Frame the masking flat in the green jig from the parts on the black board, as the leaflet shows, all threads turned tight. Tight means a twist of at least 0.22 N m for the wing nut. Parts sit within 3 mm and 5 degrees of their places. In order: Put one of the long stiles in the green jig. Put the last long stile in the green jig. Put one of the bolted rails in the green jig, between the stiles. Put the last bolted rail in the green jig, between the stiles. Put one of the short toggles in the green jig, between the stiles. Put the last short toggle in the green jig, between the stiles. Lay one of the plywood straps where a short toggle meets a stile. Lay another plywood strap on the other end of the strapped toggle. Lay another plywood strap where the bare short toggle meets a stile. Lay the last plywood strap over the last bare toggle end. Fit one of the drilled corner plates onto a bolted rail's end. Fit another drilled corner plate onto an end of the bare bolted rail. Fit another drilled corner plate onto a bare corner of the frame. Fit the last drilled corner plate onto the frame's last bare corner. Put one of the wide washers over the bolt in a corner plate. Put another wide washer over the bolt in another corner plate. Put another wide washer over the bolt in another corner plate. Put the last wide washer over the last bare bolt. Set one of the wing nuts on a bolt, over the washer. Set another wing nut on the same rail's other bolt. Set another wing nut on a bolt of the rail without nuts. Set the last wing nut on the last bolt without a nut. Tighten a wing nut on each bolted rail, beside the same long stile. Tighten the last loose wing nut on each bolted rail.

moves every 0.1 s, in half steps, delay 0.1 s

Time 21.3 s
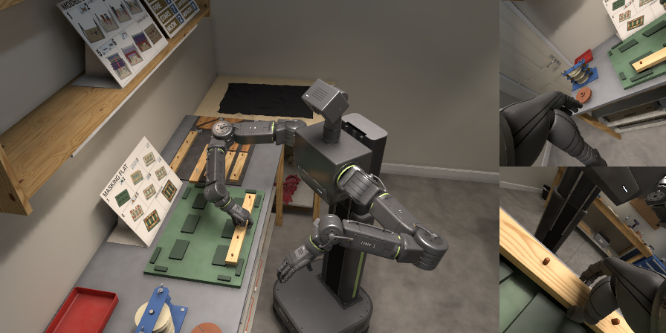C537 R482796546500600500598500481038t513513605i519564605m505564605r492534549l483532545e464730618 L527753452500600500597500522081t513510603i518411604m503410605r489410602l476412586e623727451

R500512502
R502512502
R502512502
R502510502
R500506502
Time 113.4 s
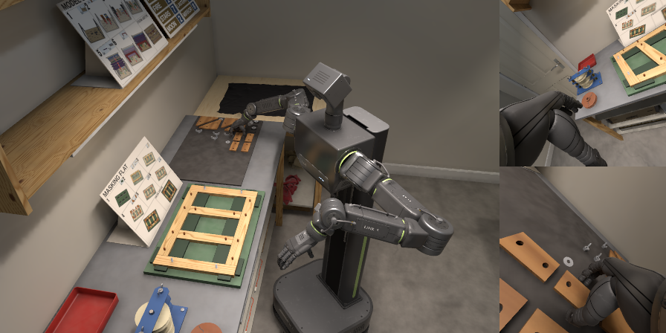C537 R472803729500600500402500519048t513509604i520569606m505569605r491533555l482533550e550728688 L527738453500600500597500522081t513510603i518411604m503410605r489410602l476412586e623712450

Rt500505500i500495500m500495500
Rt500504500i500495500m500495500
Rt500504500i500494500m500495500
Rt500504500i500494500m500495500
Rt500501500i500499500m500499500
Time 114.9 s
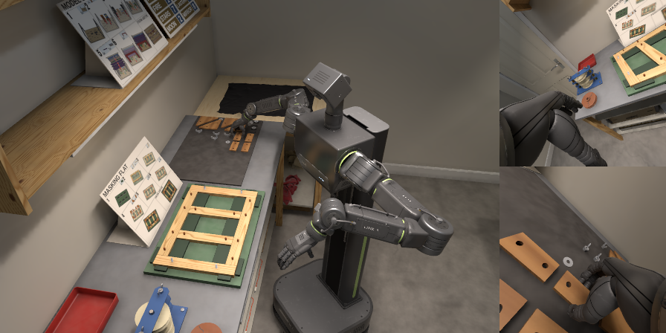C537 R472803730500600501402500519033t513516604i520561605m505561605r492533551l482533546e550728688 L527738453500600500597500522081t513510603i518411604m503410605r489410602l476412586e623712450

R502420498
R490402481500496500500t500517497r500501498l500501498
R473398454500488500500
R450418423500480500500
R433448398498474500500
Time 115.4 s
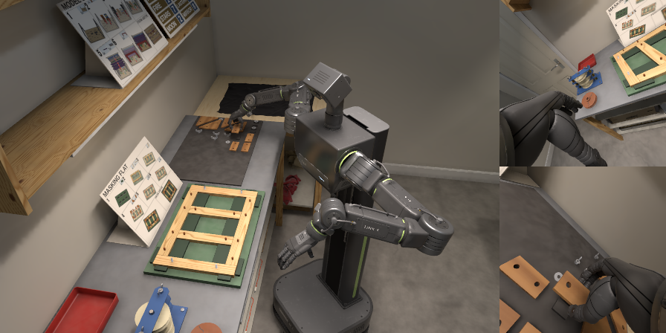C537 R470787726500600501401500516033t512515605i520561605m505561605r492534548l482534543e553718689 L527738453500600500597500522081t513510603i518411604m503410605r489410602l476412586e623712450

R424476381498470498500
R421492375498468498500t501518496r500501499l500501500
R421496373500468500500
R421498373500468500500
R427498369498466500500
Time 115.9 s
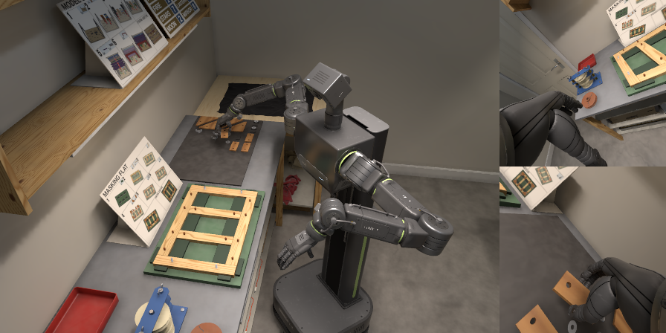C537 R454782702501600501400501495033t512515605i520561605m505561605r492535547l482535543e545711690 L527738453500600500597500522081t513510603i518411604m503410605r489410602l476412586e623712450

R434498364498466500500t502518496r500501500
R448500361498466502500
R458500358498466502500
R467498355500466502500
R473498354500466500500
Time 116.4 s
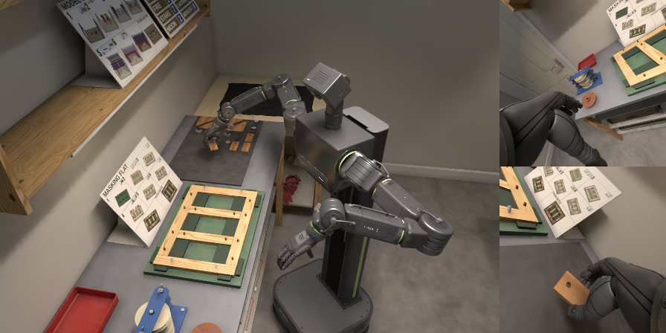C537 R442782674500600501404500472033t512515605i520561605m505561605r492536547l482535543e532709690 L527738452500600500597500522081t513510603i518411604m503410605r489410602l476412586e623712450

R475498352500466500500
R475498352498466500500
R475498352498466500500
R475498354498466500500
R475498352498466500500
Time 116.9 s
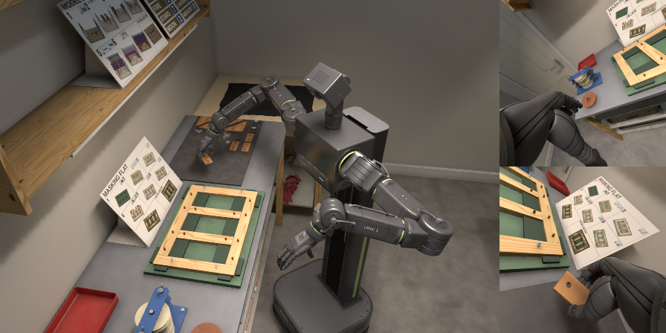C537 R436782644500600501414501450033t512515605i520561605m505561605r492536547l482535543e519710687 L527738452500600500597500522081t513510603i518411604m503410605r489410602l476412586e623712450

R475498354498466500500
R477498352500466500500
R477498354500466500500
R477498354500466500500
R475498354498466502500e404520427
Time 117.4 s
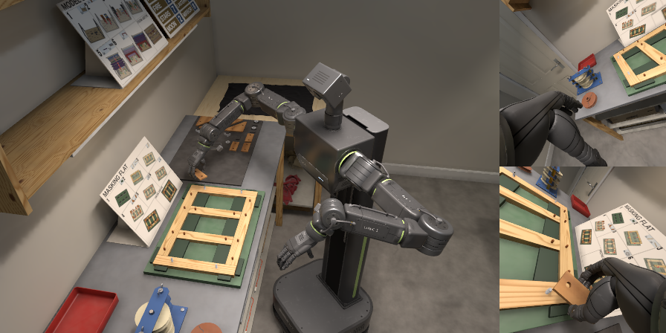C537 R430782614501600501428501430033t512515605i520561605m505561605r492536547l482535543e500714679 L527738452500600500597500522081t513510603i518411604m503410605r489410602l476412586e623712450

R475498352498466502500e407518419
R475498354498466502500e411516410
R475498354500466500500e414516400
R475498354500466500500e419516392
R475498354498466502500e424516383
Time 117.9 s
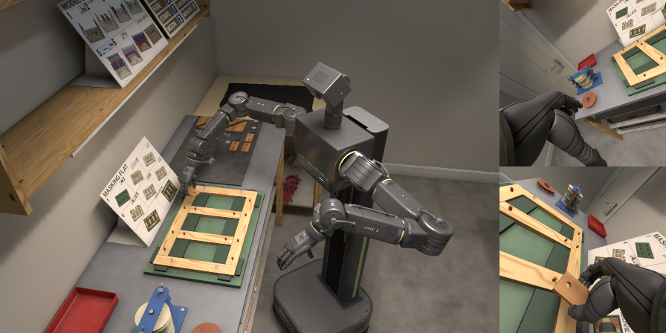C537 R424782584501600501447501415033t512515605i520561605m505561605r492536547l482535543e482718662 L527738452500600500597500522081t513510603i518411604m503410605r489410602l476412586e623712450

R475498354498466502500
R475496354498468502500
R475498354498468502500
R478510363498470502500
R480530379498472502500
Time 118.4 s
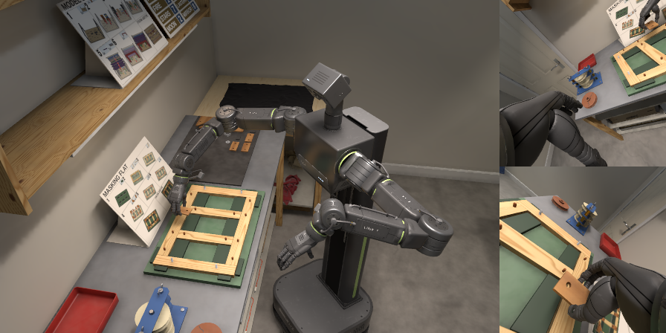C537 R419782554500600501469501405033t512515605i520561605m505561605r492536547l482535543e468721637 L527738452500600500597500522081t513510603i518411604m503410605r489410602l476412586e623713450

R485546413500480502500
R493552450
R498542482
R500524498
R500510504498500500500
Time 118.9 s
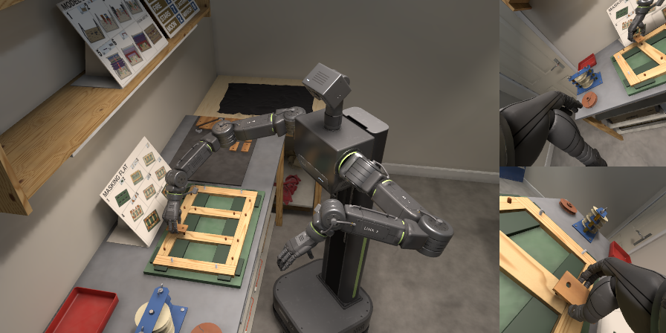C537 R416790539500600501479501402033t512515605i520561605m505561605r492536547l482535543e465728618 L527739452500600500597500522081t513510603i518411604m503410605r489410602l476412586e623713451

hold
hold
hold
Rt501518496m501492498
hold
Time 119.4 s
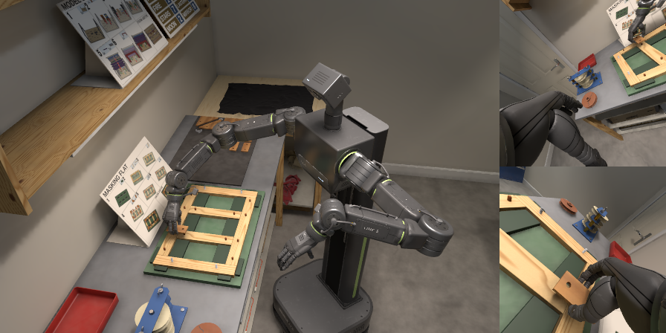C537 R416791539500600500479500402033t512515605i520561605m505561605r492536547l482535543e466730617 L527739452500600500597500522081t513510603i518411604m503410605r489410602l476412586e623713451

hold
hold
hold
hold
R502502504502500504500
R504506504505500506500
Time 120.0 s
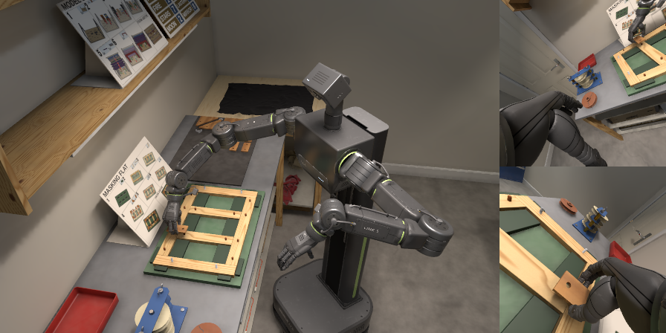C537 R416791539500600500479500402033t512516605i520561605m506561605r492536547l482535543e466730617 L527739452500600500597500522081t513510603i518411604m503410605r489410602l476412586e623713451

R504510504503500506500
R504512504
R502514504500500502500
R502514504e501504494
R502514502e501502492
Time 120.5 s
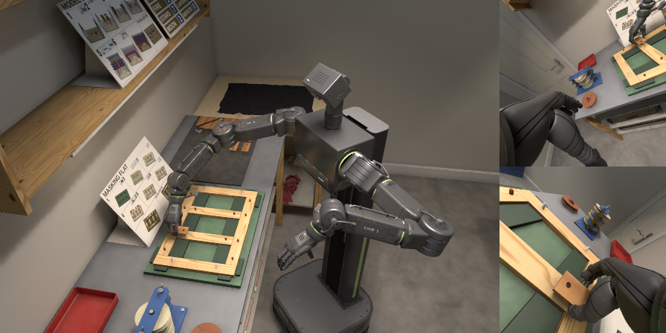C537 R416794540497600502479501402033t512516604i520561605m506561605r492536547l482535543e466730618 L527738452500600500597500522081t513510603i518411604m503410605r489410602l476412586e623713451

R502514502t503518496i499492499m499492498
R502514502
R502514502
R502512502
hold
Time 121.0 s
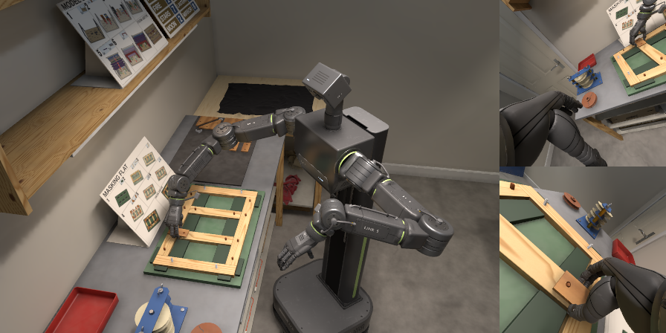C537 R417797540497600502479501402033t513516604i520562606m505561605r492536547l482535543e466731617 L527739452500600500597500522081t513510603i518411604m503410605r489410602l476412586e623713451

hold
hold
R500500502
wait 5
Rt500514497i499493499m500494499
Rt500505499i500497499m500498499
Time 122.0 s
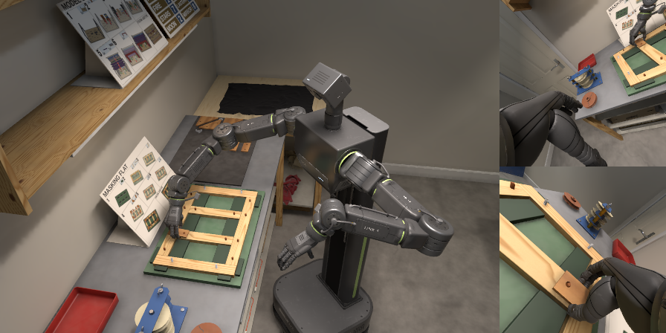C537 R417797540497600502480501402033t513516604i520561606m505561605r492536547l482535543e466731616 L527738452500600500597500522081t513510603i518411604m503410605r489410602l476412586e623712451

Rt500499500i500501500m500501500
R502500504t500499500
Rt500499500i500502500m500502500
Rt500499500i500503500m500503500
Rt500496500i500506500m500506501r500500501l500500501
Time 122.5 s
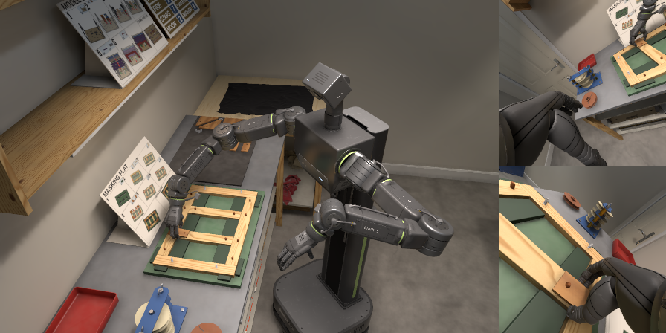C537 R417797540497600502479501402037t513513604i520563605m505562605r492536547l482535543e466731617 L527739452500600500597500522081t513510603i518411604m503410605r489410602l476412586e623713451

Rt500495500i500507500m500508501r500500503l501498502
Rt500496500i500505500m500509501r500499503l500499502
Ri500502500m500509501r500498505l501499504
R500498502r500499504l500499504
R500486502l500500503
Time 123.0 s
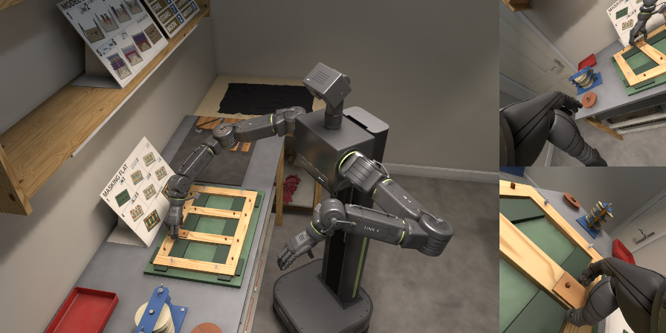C537 R417797540497600502479501402049t513509605i520570605m505570605r492534552l482534546e466731617 L527738452500600500597500522081t513510603i518411604m503410605r489410602l476412586e623713451

R500470502500500498500r500500502
R500446502500500496500t500501500m500499500r500500502l500500501
R502428502498500496500m500497500
R502426502498500496500m500496500l501499502
R502436502498500496500
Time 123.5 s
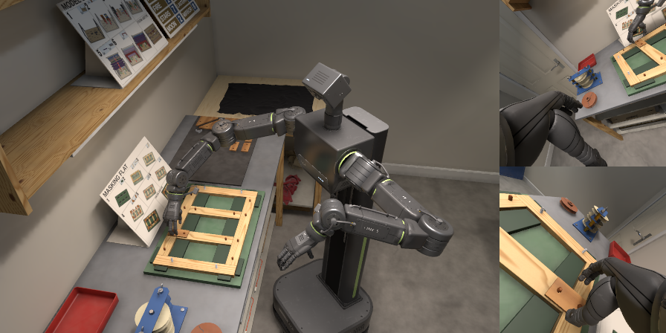C537 R417789540498600501479501402049t513509605i520570605m505572606r492534555l482533549e465728618 L527739452500600500597500522081t513510603i518411604m503410605r489410602l476412586e623713451

R502458502
hold
hold
R500496502
hold
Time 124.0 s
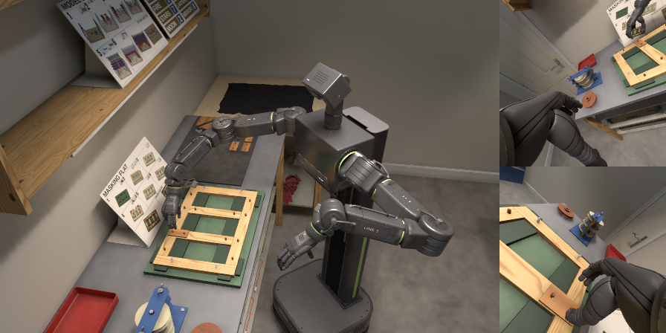C537 R417782540500600501479501402048t513509605i520570605m505570606r492534555l482532550e465725620 L527739452500600500597500522081t513510603i518411604m503410605r489410602l476412586e623713451

hold
hold
hold
R502498504
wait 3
B500499499
B496493491
B489482475
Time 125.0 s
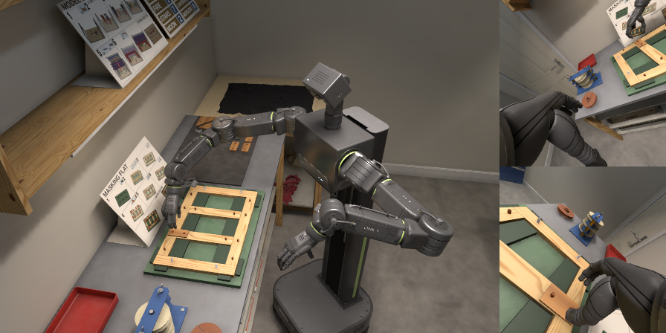C537 R417782540500600501479501402048t513509605i520570605m505570606r492534555l482532550e465725620 L527739452500600500597500522081t513510603i518411604m503410605r489410602l476412586e623713451

B480470457
B474461445
B472457441
B474460445
B480468456
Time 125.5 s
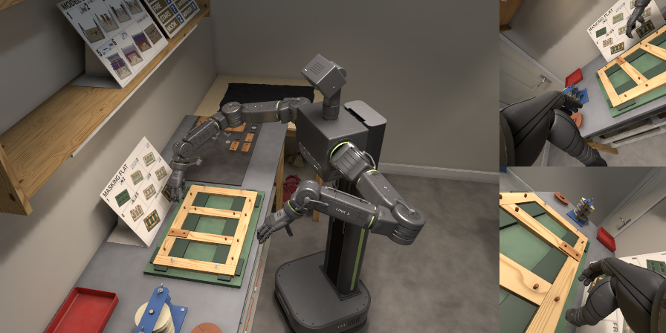C537 R415782586500600500464500407048t513509605i520570605m505570606r492534555l482532550e476725657 L511738482500600500600500507081t513510603i518411604m503410605r489410602l476412586e605712464

B488481473
hold
R501500488
hold
hold
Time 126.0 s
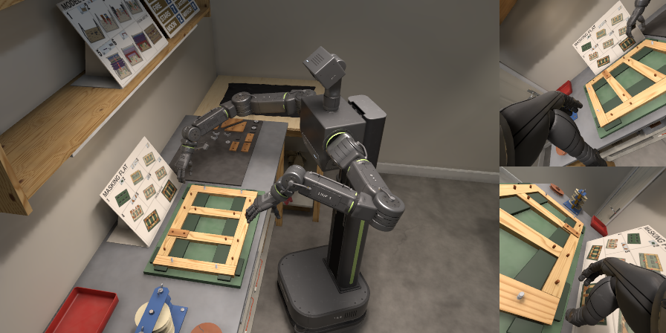C537 R418782610500600501456501410048t513509605i520570605m505570606r492534555l482532550e484725675 L504739498500600500600500498081t513510603i518411604m503410605r489410602l476412586e596713473

hold
hold
hold
hold
R512498515500506500500
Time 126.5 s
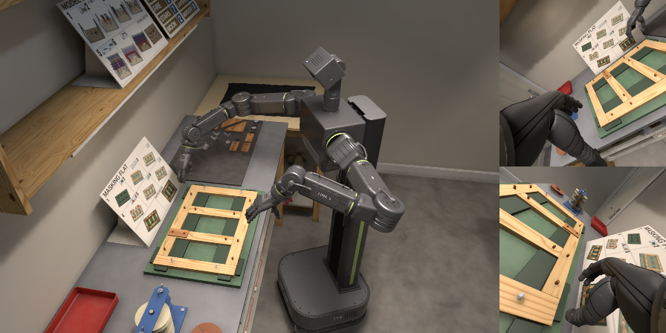C537 R418782610500600500456500410048t513509605i520570605m505570606r492534555l482532550e484725676 L504738499500600500600500498081t513510603i518411604m503410605r489410602l476412586e596713473

R522498538500514500500
R537498571500526500500
R550498596500536500500
R560500613500542500500
R566500620500546500500
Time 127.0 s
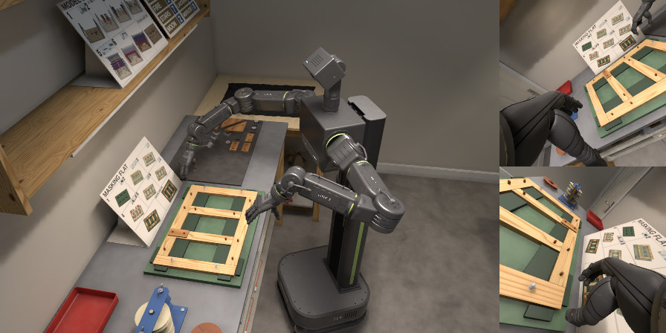C537 R422782619500600501446501416048t513509605i520570605m505570606r492534555l482532550e488723687 L504739498500600500600500498081t513510603i518411604m503410605r489410602l476412586e596713473

R569500622498548500500
R569500624498550498500
R567498626500550498500
R567500626500548498500
R569500628500548498500
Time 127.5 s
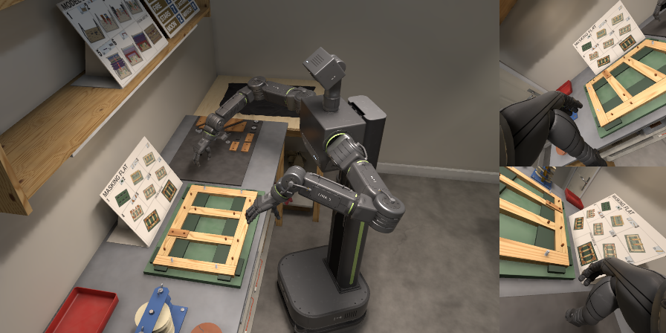C537 R435782643499600500421500439048t513509605i520570605m505570606r492534555l482532550e505719709 L504738498500600500600500498081t513510603i518411604m503410605r489410602l476412586e596713473

R569500626500548500500
R567500626502550500500
R567500626502550498500
R567498628502550498500
R567500628500550498500
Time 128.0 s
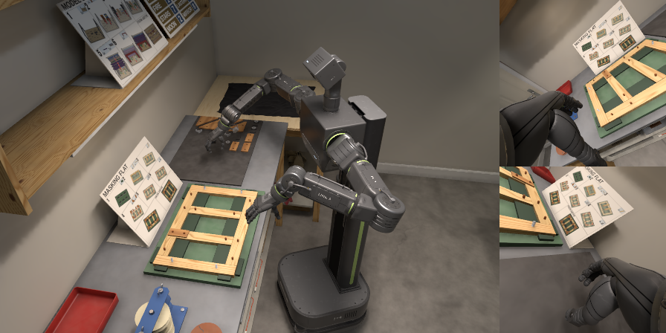C537 R449782669499600500405500469048t513509605i520570605m505570606r492534555l482532550e526715722 L504738498500600500600500498081t513510603i518411604m503410605r489410602l476412586e596712473

R567498626500550500500e603478528
R567502626500548500500e601482520
R567508624500548500500e592486513
R564522616500546498500e579488508
R549550588502536498500
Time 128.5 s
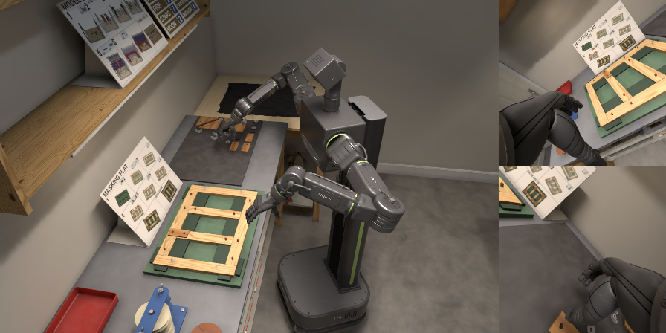C537 R462782694500600500400500503048t513509605i520570605m505570606r492534555l482532550e548711727 L504738498500600500600500498081t513510603i518411604m503410605r489410602l476412586e596713473

R532574557502522500500
R517574528
R507560511500504500500
R504536504
hold
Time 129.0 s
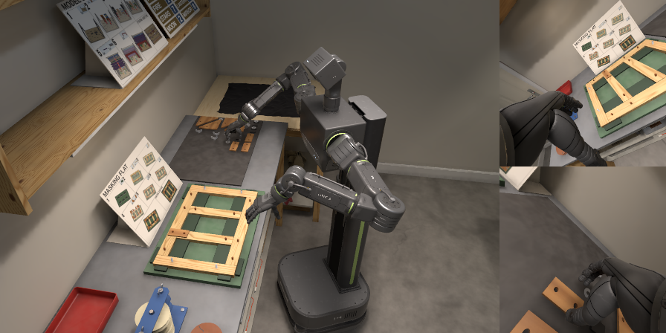C537 R469794707500600500402500520048t513509605i520570605m505570606r492534555l482532550e551711728 L504738498500600500600500498081t513510603i518411604m503410605r489410602l476412586e596712473

hold
hold
hold
hold
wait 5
R497514494
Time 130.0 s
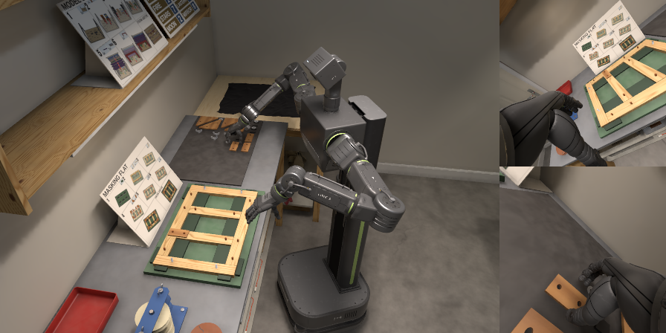C537 R469796707500600500402500520048t513509605i520570605m505570606r492534555l482532550e550712728 L504738498500600500600500498081t513510603i518411604m503410605r489410602l476412586e596712473

R495528492
R497536492
R500534496
R502524498
hold
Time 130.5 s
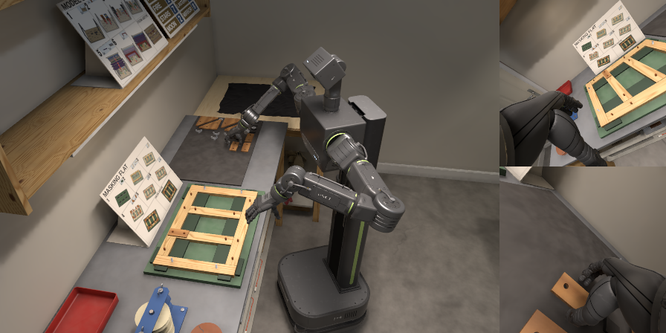C537 R468802705500600500402500520048t513509605i520570605m505570606r492534555l482532550e546713727 L504738498500600500600500498081t513510603i518411604m503410605r489410602l476412586e596712473

hold
hold
hold
Rt500505500i500495500m500494500
hold
Ri500495500
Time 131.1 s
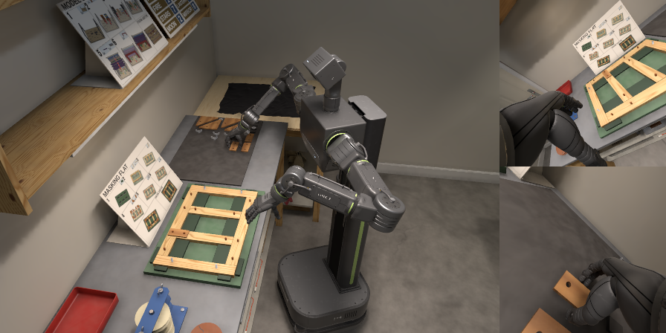C537 R468803705500600500402500520044t513511605i520568606m505567606r492534555l482532550e545713727 L504738498500600500600500498081t513510603i518411604m503410605r489410602l476412586e596712473

Rt500504500i500495500m500494500
Rt500504500i500495500m500494500
Ri500494500m500494500
Rt500501500i500499500m500498499
Rt500508499i500497499m500496498l500500499
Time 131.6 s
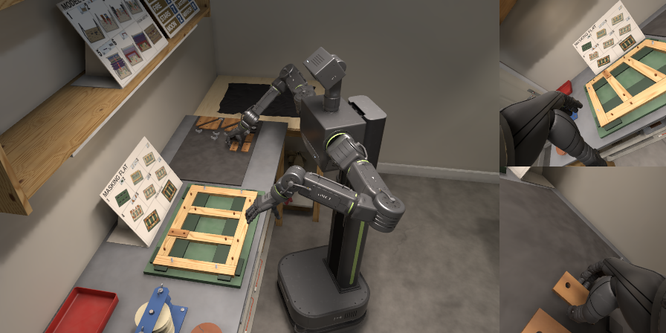C537 R468803705500600500402500520035t513514605i520561606m505561606r492534555l482532550e545713727 L504738498500600500600500498081t513510603i518411604m503410605r489410602l476412586e596712473

Rt501515497i499495498m500494497r500500497l500500498
Rt501519496i499493498m500492497
Rl501500498
Ri499492499m499491498r500500498l501500498
Rr500500498
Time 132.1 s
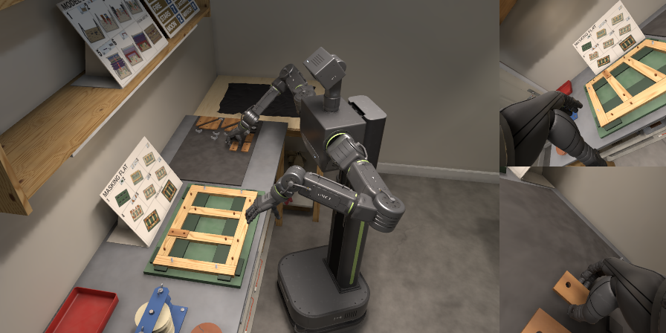C537 R468803705500600500402500520033t513515604i520561605m506561605r492534552l483532548e545713727 L504738498500600500600500498081t513510603i518411604m503410605r489410602l476412586e596712473

Rr500500498l500500498
R502492500
R502478500i500491498m500491497r500500498l500500498
R502454500
R502424500
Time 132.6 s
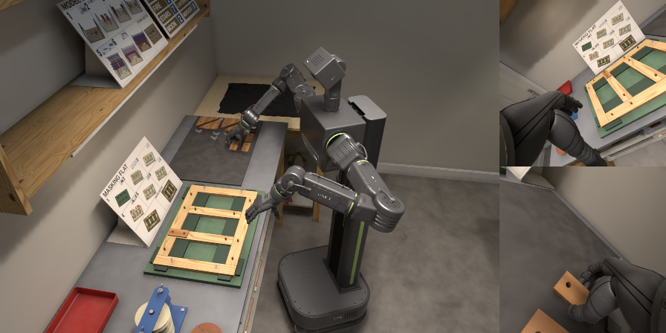C537 R468801705500600500402500520033t513515604i520561605m505561606r492534550l482533545e545713727 L504738498500600500600500498081t513510603i518411604m503410605r489410602l476412586e596712473

R498406484500496500500r499501498l500501499e543486504
R495400454500488500500
R490416421500480500500
R485444389500472500500
R483472371500466500500r500501499l500501499
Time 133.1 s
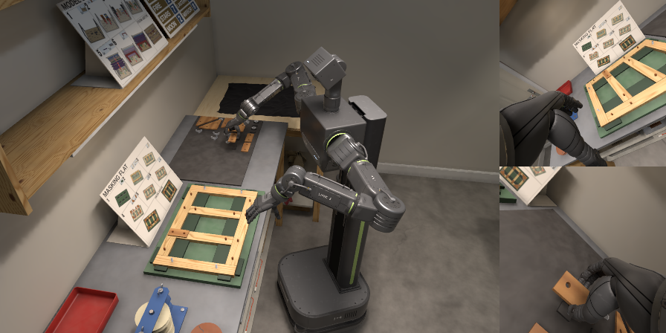C537 R467784698500600500401500513033t513515604i520561605m505561605r491535548l482534544e552711728 L504738498500600500600500498081t513510603i518411604m503410605r489410602l476412586e596712473

R482488361500464500500
R482496359500464500500
R482498357498464500500
R482498357498464500500
R482498357498462500500
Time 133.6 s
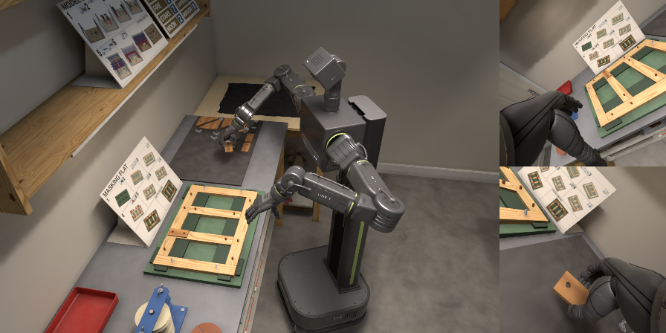C537 R462782669500600501401500488033t513515604i520561605m505561605r491536547l482535543e536713725 L504738498500600500600500498081t513510603i518411604m503410605r489410602l476412586e596712473

R482498357500462500500
R482498357500464500500e390518443
R482498357498464502500e393512436
R482498359498464502500
R484498359498464502500
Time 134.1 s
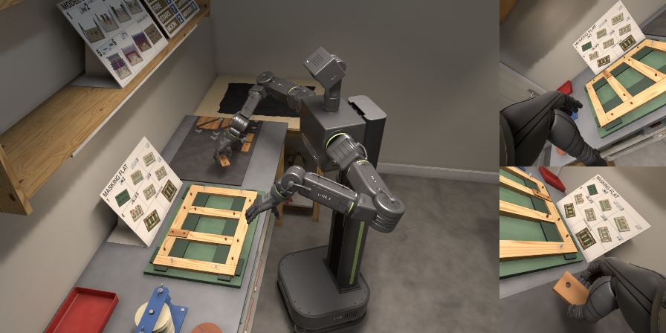C537 R458782640500600501407500463033t513515604i520561605m505561605r491535547l482535543e514718716 L504738498500600500600500498081t513510603i518411604m503410605r489410602l476412586e596712473

R490498358500464500500
R498498358500464500500
R506498359498462500500
R516498358498462500500e430510403
R522498359498464500500e435504398
